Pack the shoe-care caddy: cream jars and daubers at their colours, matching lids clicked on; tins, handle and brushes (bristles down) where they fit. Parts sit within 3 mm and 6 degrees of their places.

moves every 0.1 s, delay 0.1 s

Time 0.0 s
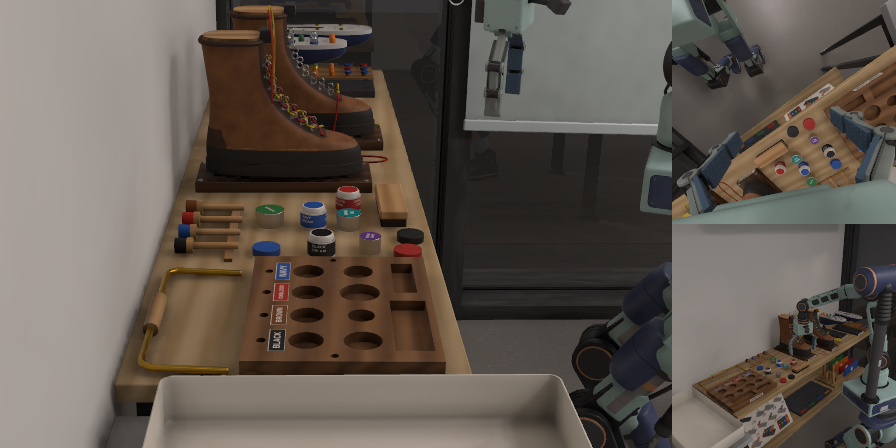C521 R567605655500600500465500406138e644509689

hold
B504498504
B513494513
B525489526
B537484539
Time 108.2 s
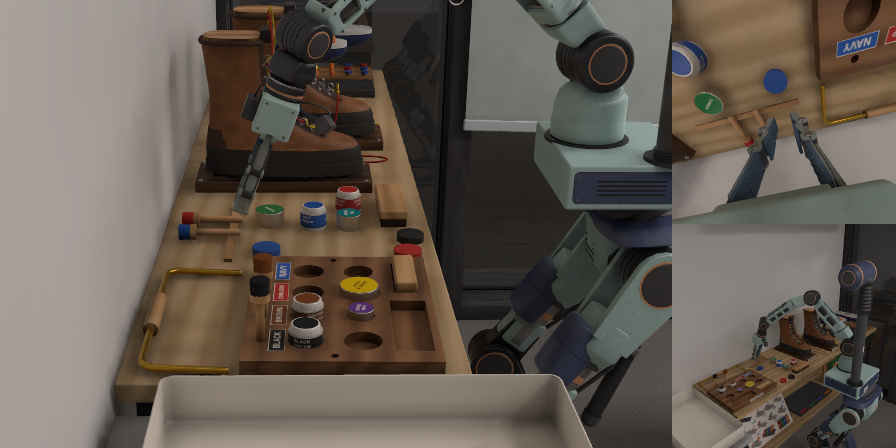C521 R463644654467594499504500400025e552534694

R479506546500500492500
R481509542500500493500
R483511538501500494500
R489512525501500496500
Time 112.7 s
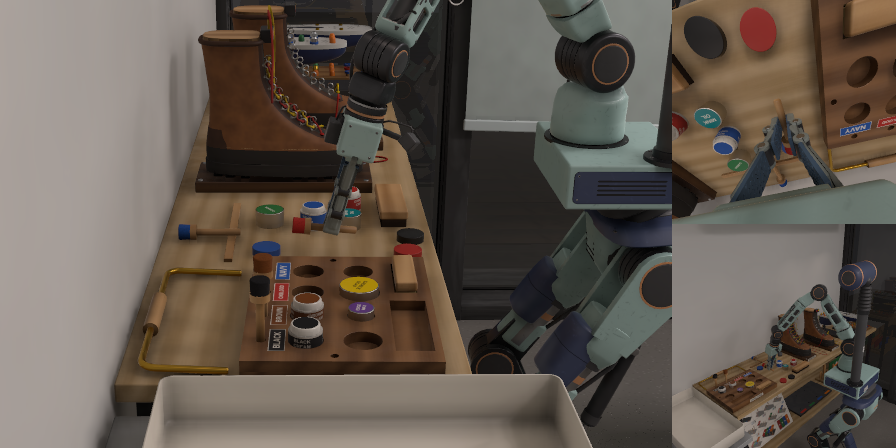C521 R502654650475597499502500400010e566523690

R515520491
R507519495500500500500
R502514499500500501511
R500507500
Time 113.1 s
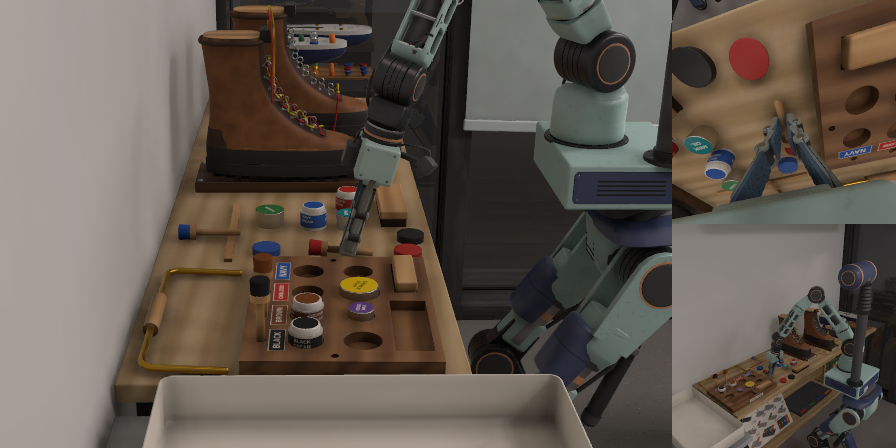C521 R508662646474597500502500400011e566525683

hold
hold
hold
R500499500500500498500
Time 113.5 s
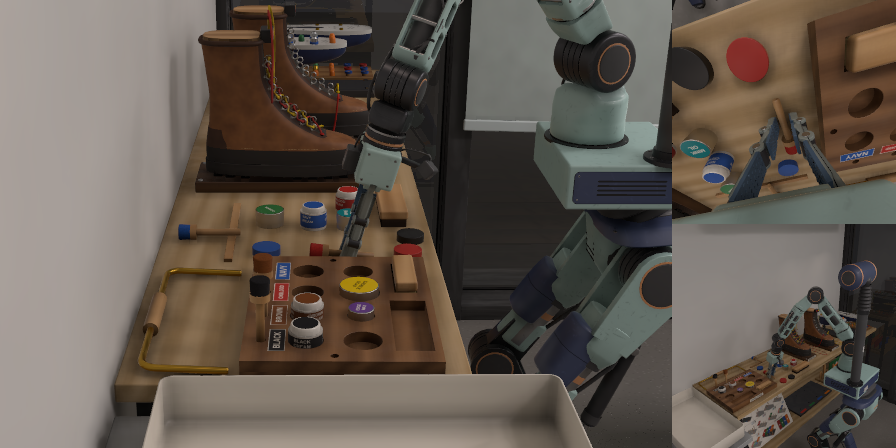C521 R508663646474596500502500400021e566526682

R499499500500500495500
R498499501500500491500
R498499501500500487500
R498500500500500484500
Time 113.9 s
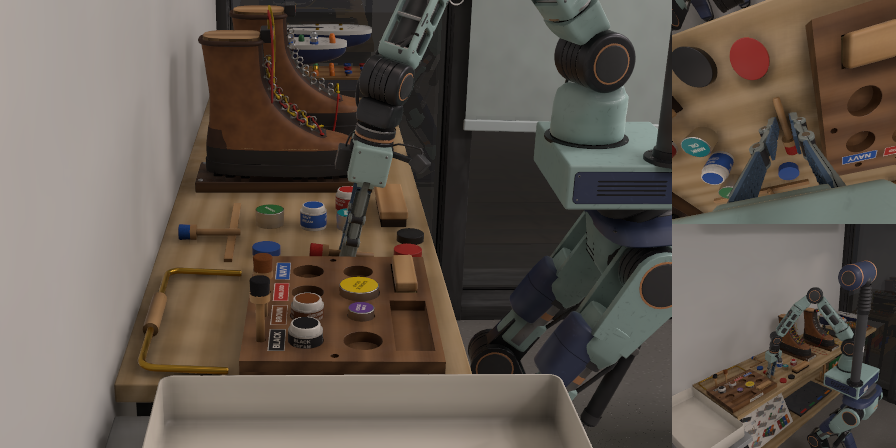C521 R507663646484599500502500400021e562527686

R497501499500500483500e470522517
R496500499500500483500
R496499500500500483500
R497499500500500482500
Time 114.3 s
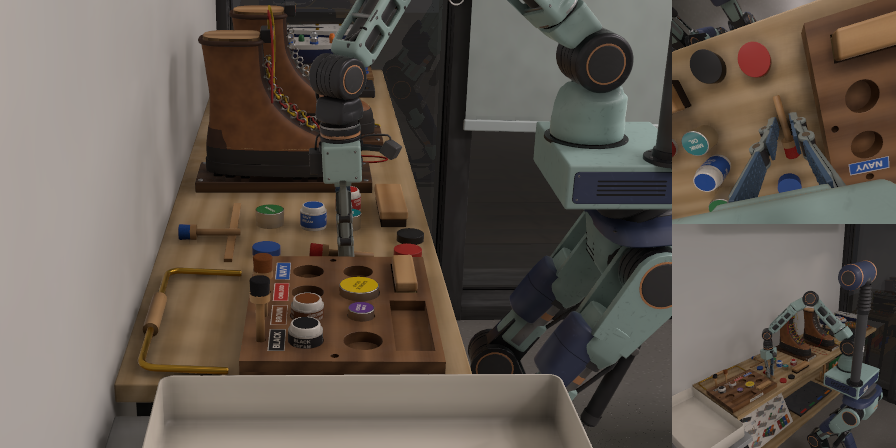C521 R506662646509600500502500400021e550536693

R497499500500500482500
R497500500500500483500
R497500500500500483500
R497501500500500483500
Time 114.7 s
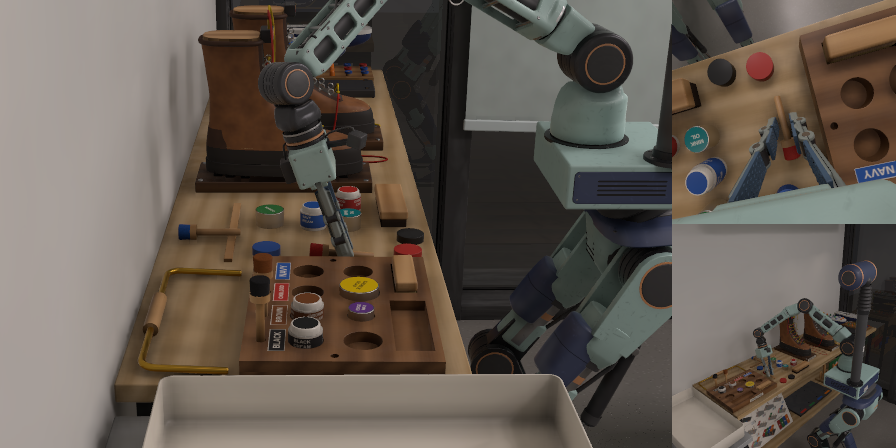C521 R504662646535593501502500400021e539550694

R497500500501500483500
R498500500501500484500
R499501500501500486500
R499502501500500490500
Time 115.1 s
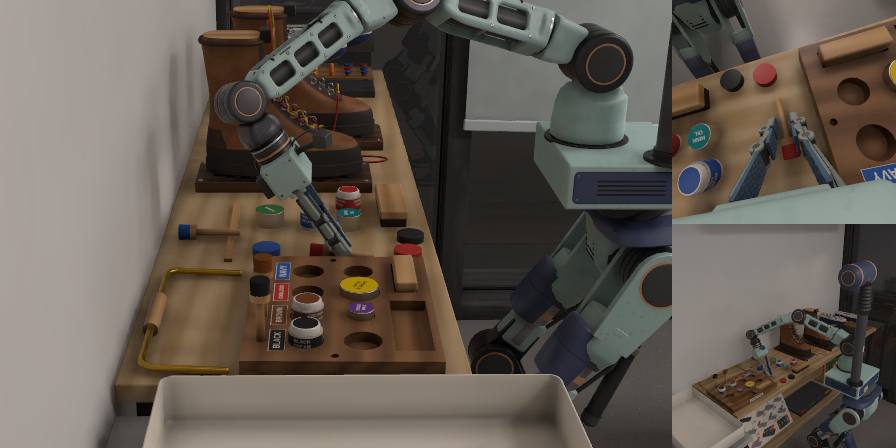C521 R503662646558582501502500400021e531568690

R499501501500500494500
R500500500500500497500
hold
hold
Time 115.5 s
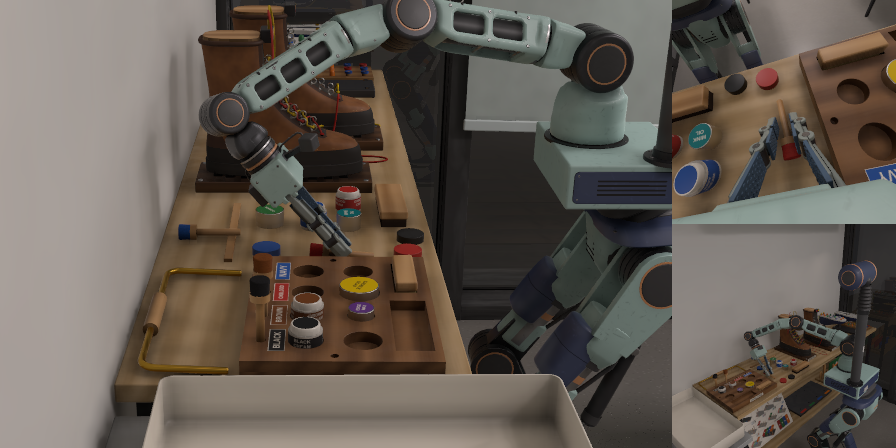C521 R503662646565576501502499400021e529578688

hold
R501502500501499500500
R502504500501498500500
hold
R500501500500499500500
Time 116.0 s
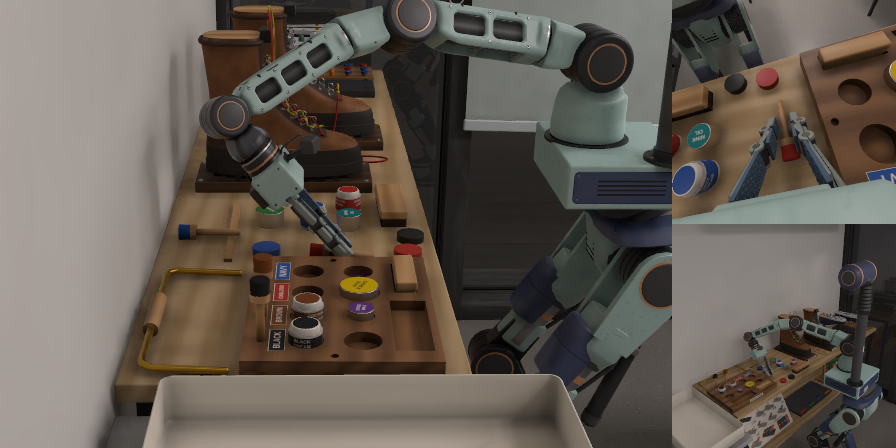C521 R503663646565576502503500400021e529579687

R500500500500500500479
R500500500500500500500
hold
hold
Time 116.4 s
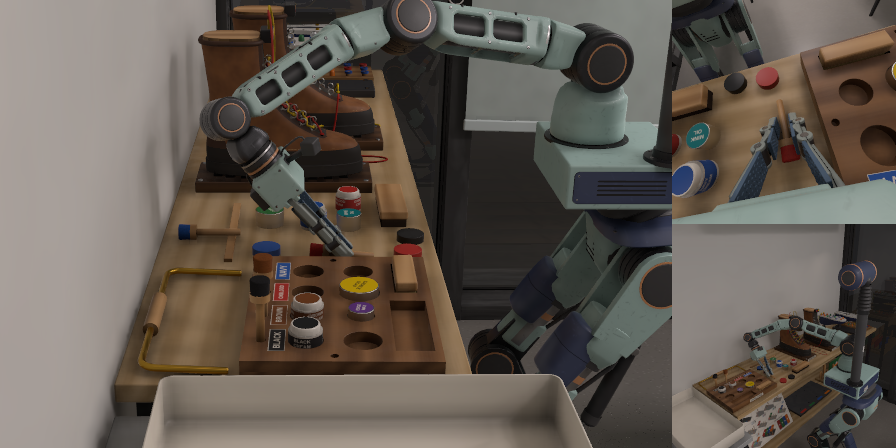C521 R503663646565576503504500400014e529579687

hold
hold
R500499500
R500494500
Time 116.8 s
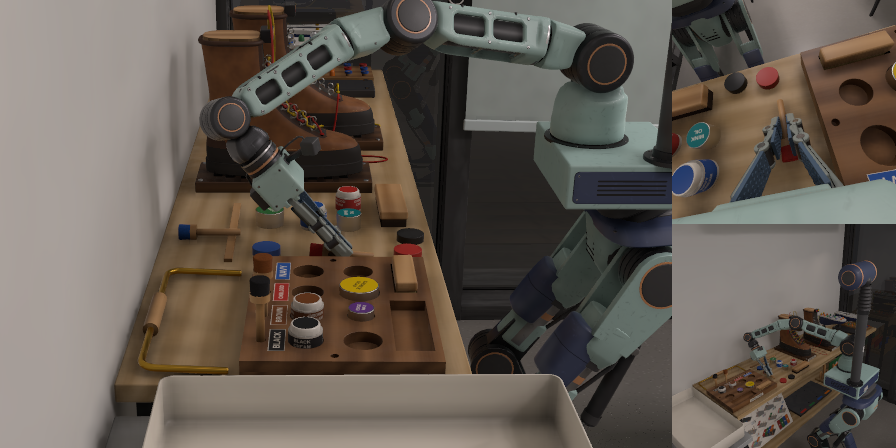C521 R503663646565576503504500400010e529579687

R500486499
R499473497500500502500
R498463494500500505500
R495462488500500511500
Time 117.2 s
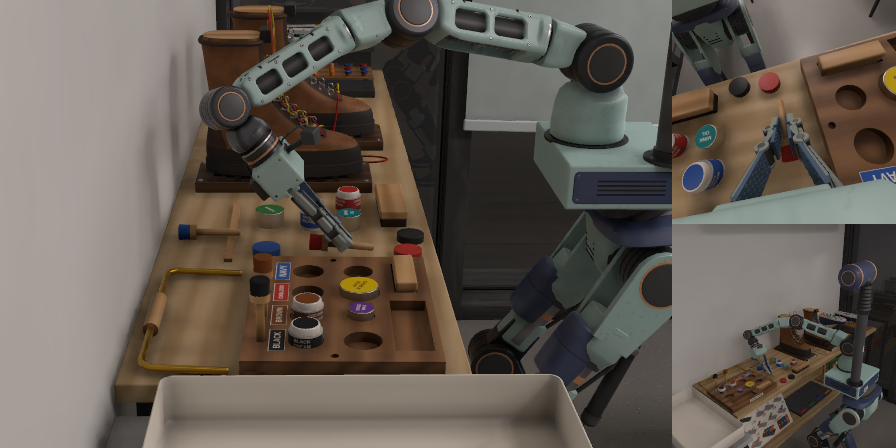C521 R503657645564577503504500400010e530575687

R492468482500500515500
R490476479499500518500e517462500
R489484479499500519500
R489489480499501518500
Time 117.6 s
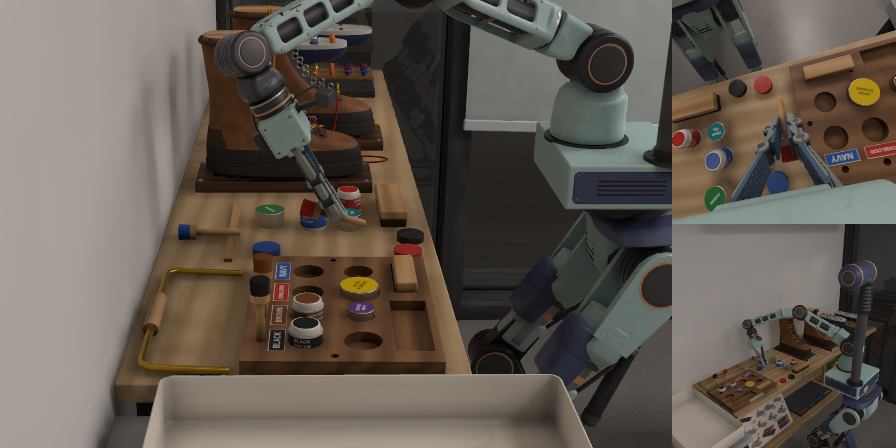C521 R500643638546589503504501400010e536558687

R490492479499501518500
R490495479499500519500
R490496479500500519500
R489497479500500519500
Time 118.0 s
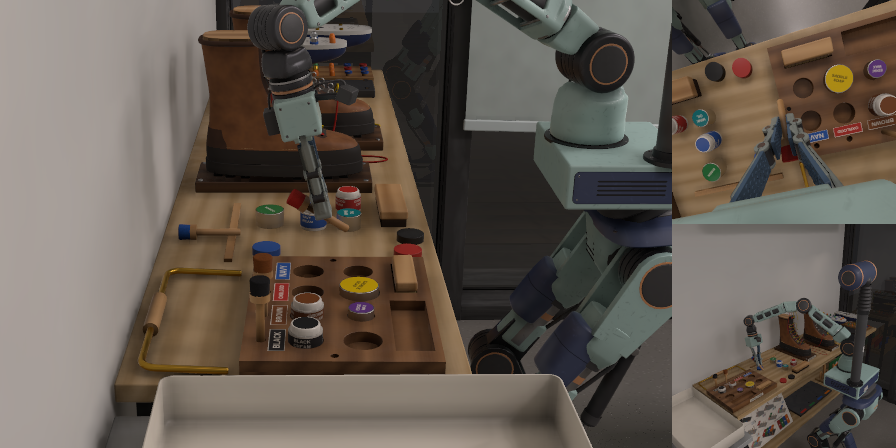C521 R495639629520598501503501400010e544545685

R489499479499500519500
R490500480499500518500
R490500481499500518500
R490500480500500519500
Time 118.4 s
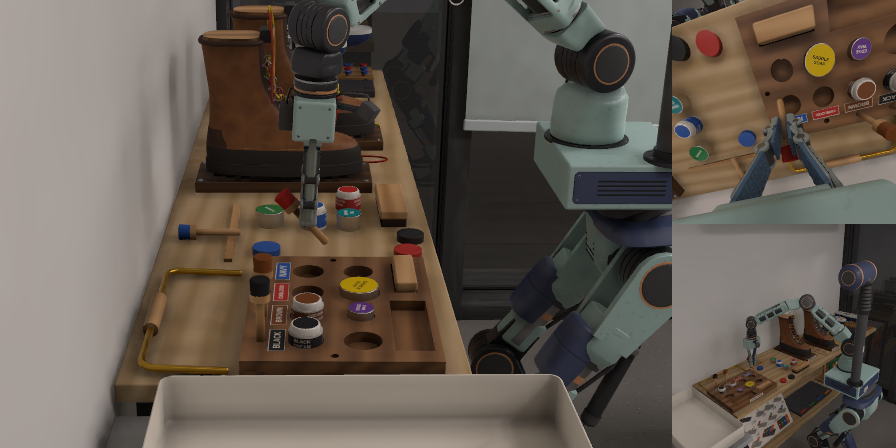C521 R491638620492600501503501400010e553538680

R490500479500500519500
R490501479499500518500
R490501480499500519500
R490502480500501519500
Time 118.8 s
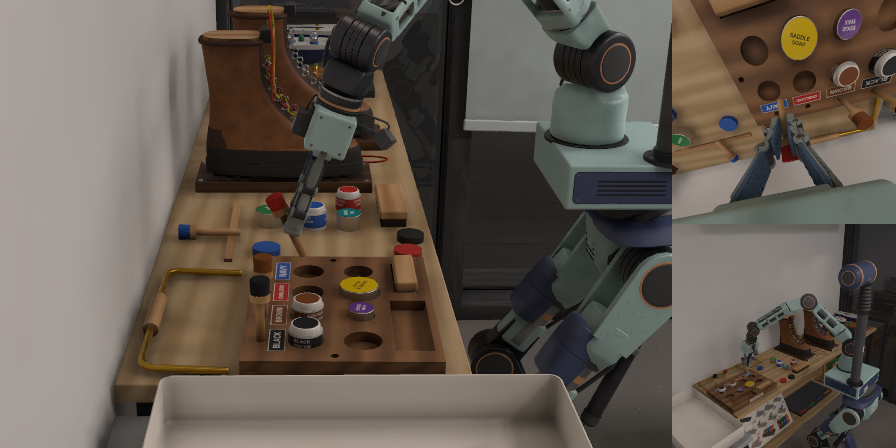C521 R486639611464593500503501400010e561534672

R490503480500501518500e518504473
R490506480500500518500e517508471
R491508483499500517500
R494510486499500513500
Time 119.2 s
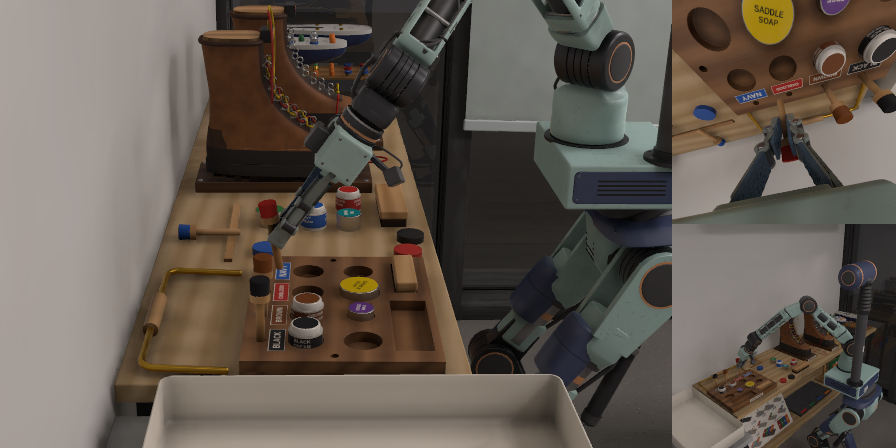C521 R482640602440580500502501400010e569536660

R497511491500500508500
R498509497
R499507500
hold
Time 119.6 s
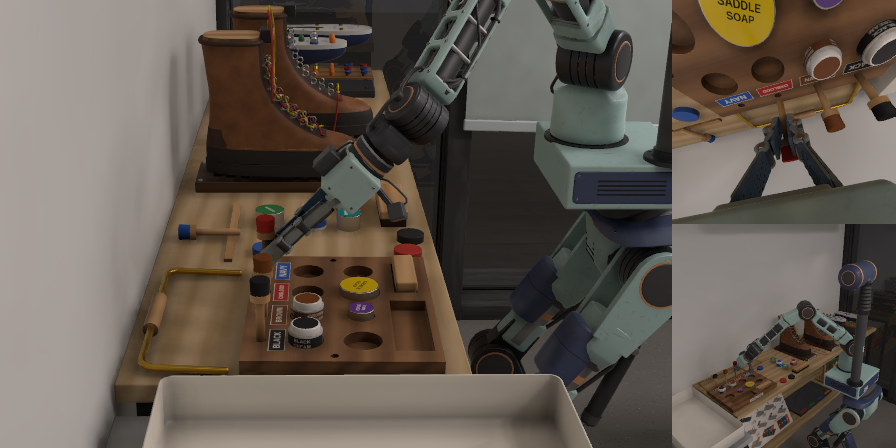C521 R480645598430572499502501400010e574540652

hold
hold
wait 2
R500501500
R500503501
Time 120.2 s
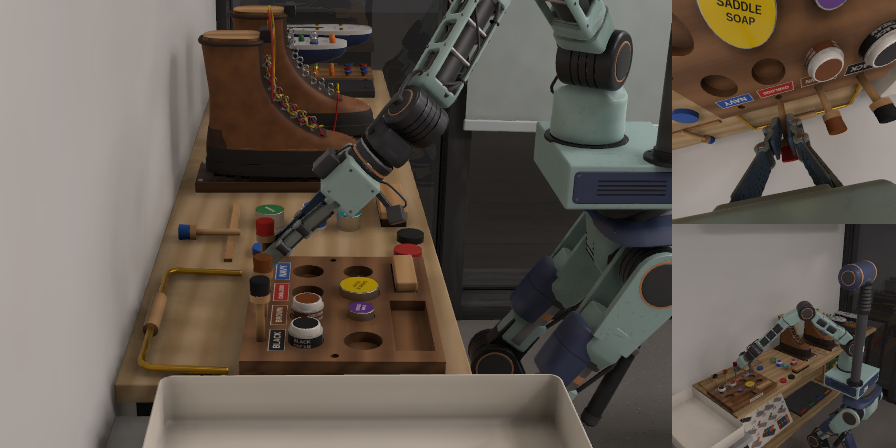C521 R480645598430572499502501400010e573541651

R500505501
R500505500
R500505500
R500505500
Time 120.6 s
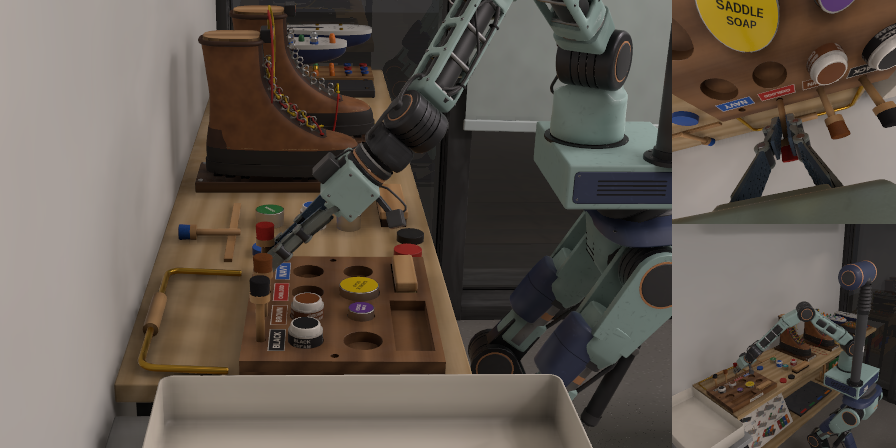C521 R480647599430572499502501400010e573541651

R500505500
R501504500
R501505500
R500505500
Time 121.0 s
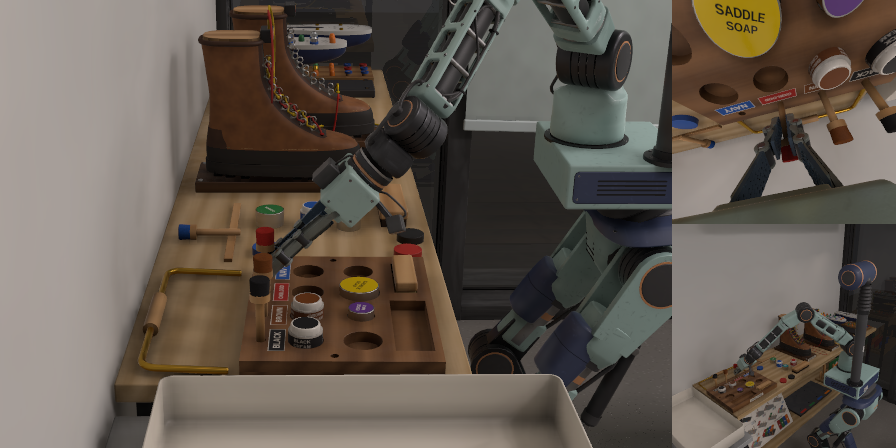C521 R480649599430572499502501400010e573542650

R500505500
R500504500
R500503500
hold
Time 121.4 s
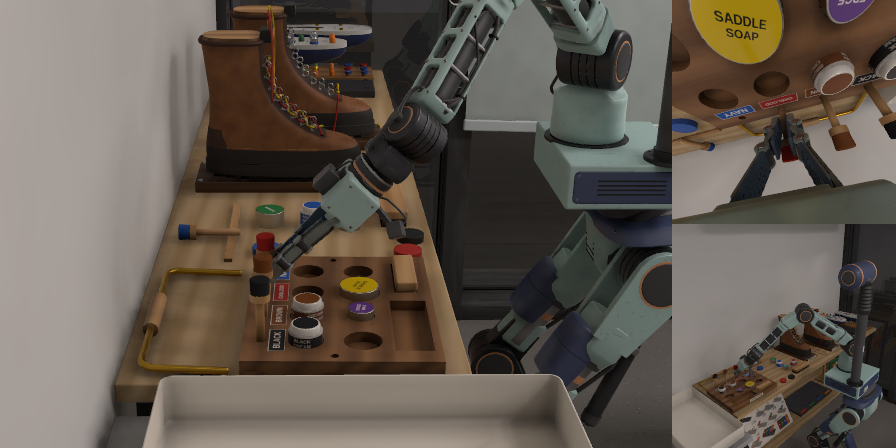C521 R480651599430572499502501400010e573543649

hold
hold
hold
R500501500500500500522
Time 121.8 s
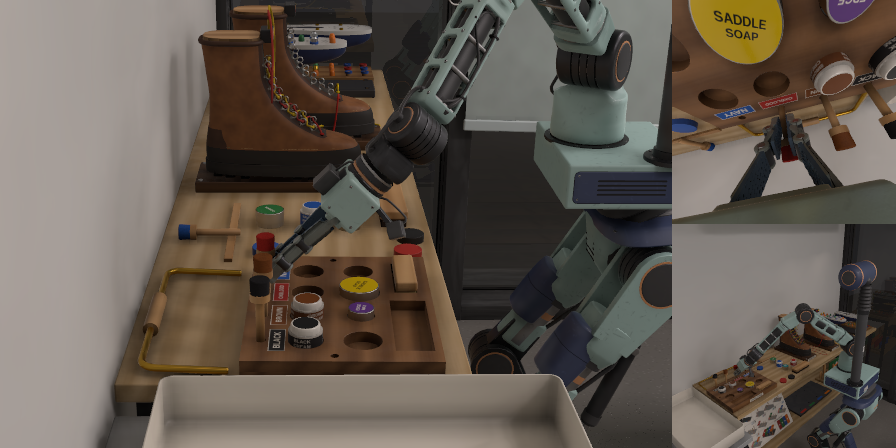C521 R480651599430572499502501400010e573544649

R500499500
R504494500
R511489500
R523484500
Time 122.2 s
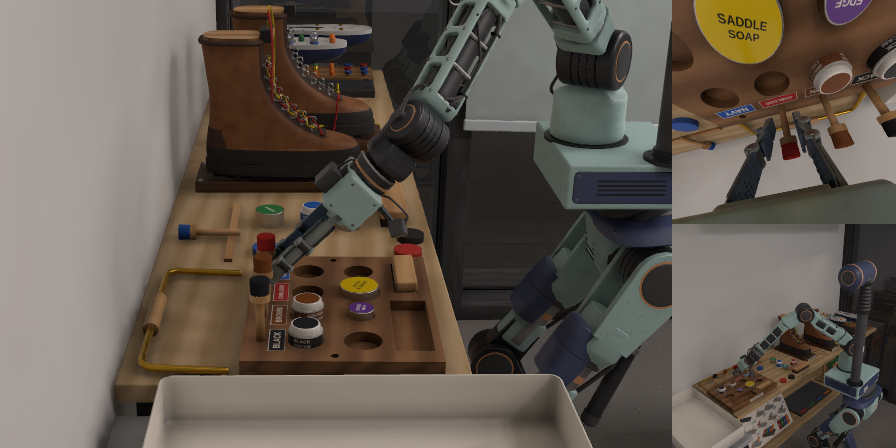C521 R481650599430572499502501400032e574543649

R529481503500500500493
R518487517500500496500
R500496534500500491500
R484501544500500489500
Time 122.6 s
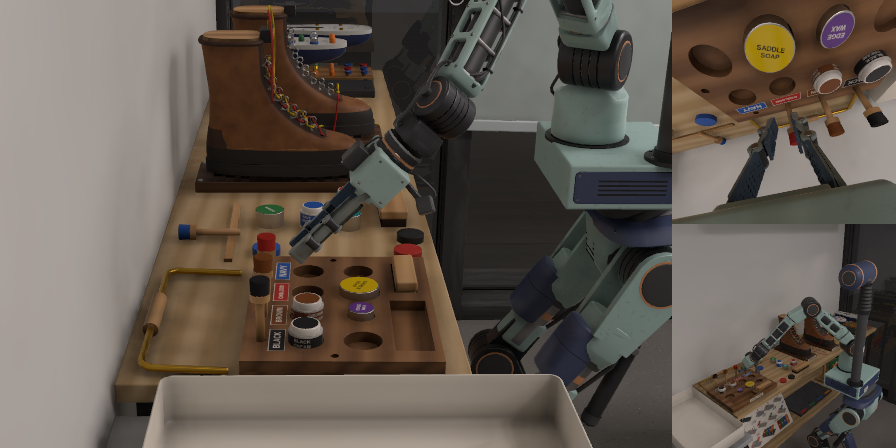C521 R490644604433574499502501400025e580534654

R476501546501500488500
R472500546501500488500
R471500545500500488500
R470500545500500488500
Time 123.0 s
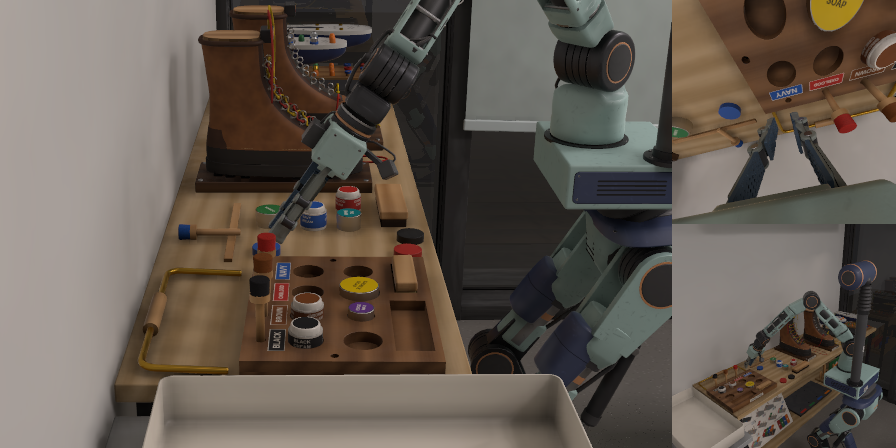C521 R480644623447585500502501400025e569530669

R471501545500499488500
R471502545500499489500
R471502545500499489500e470516537
R471504544501499489500e470521534
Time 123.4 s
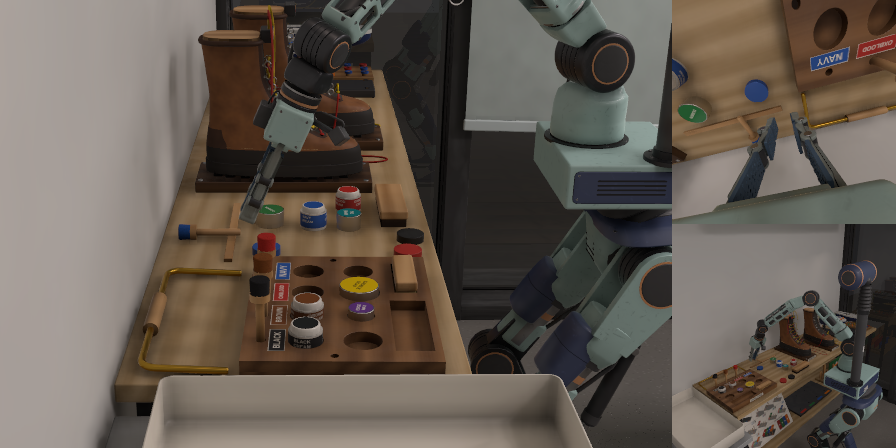C521 R467644643463593499503500400025e555533686

R471506544501500489500
R473509541500500490500
R476512536500499491500
R484514525500500494500
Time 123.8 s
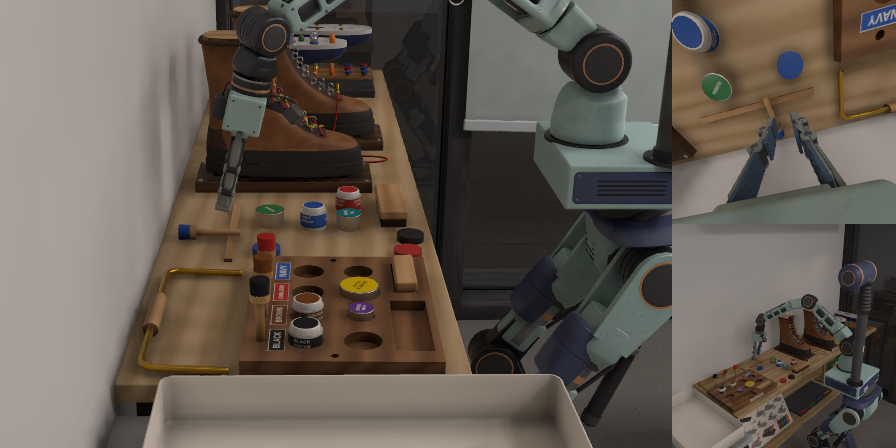C521 R455647662478598499504500400025e543543699

R492514513500500497500
R497508504
hold
hold
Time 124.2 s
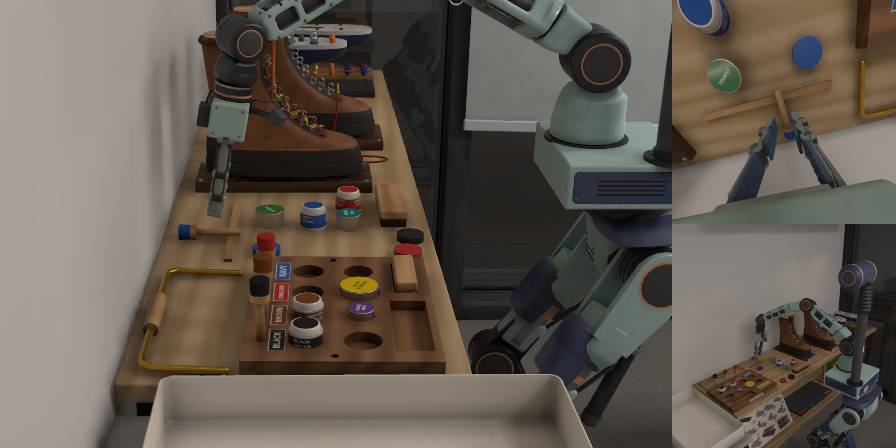C521 R451652667483599499504500400025e537551702

hold
hold
hold
hold
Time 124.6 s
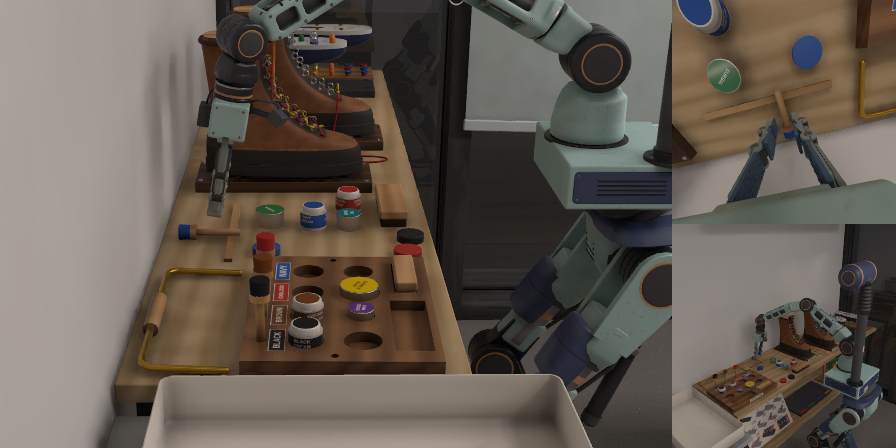C521 R451652667483599499504500400025e537551702

hold
hold
hold
hold
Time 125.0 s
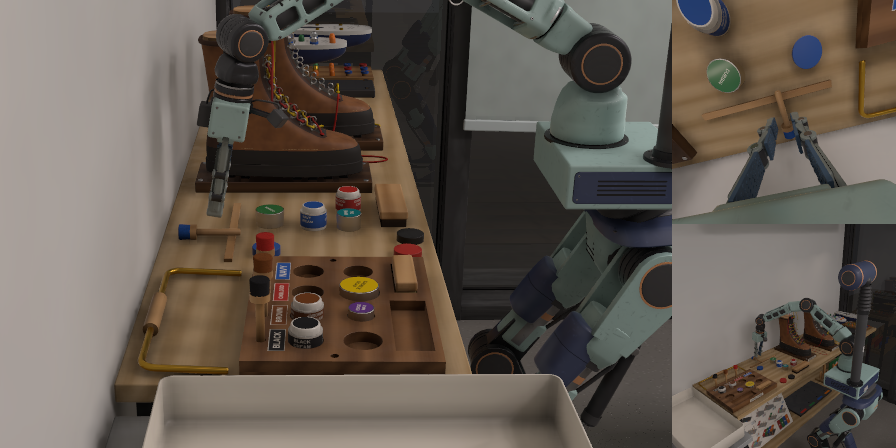C521 R451652667483599499504500400025e537551702

hold
hold
R500505500
R500510500
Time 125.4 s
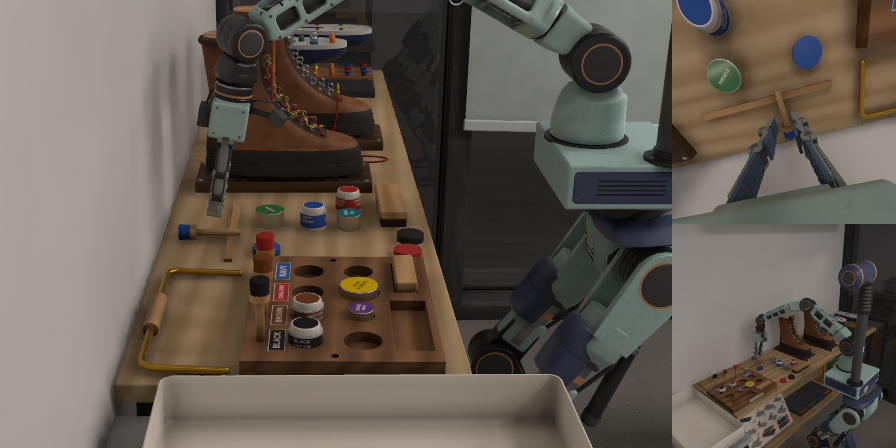C521 R451652667483598499504500400025e537551702

R500518500
R500522500
R500520500
R499513500
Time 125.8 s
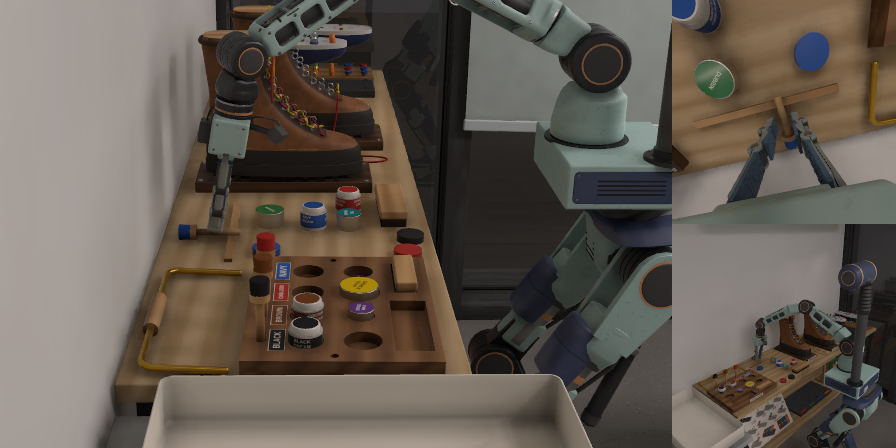C521 R451660667483599499504500400025e536554702

R500506500
R500502500
hold
R500500500500500500474
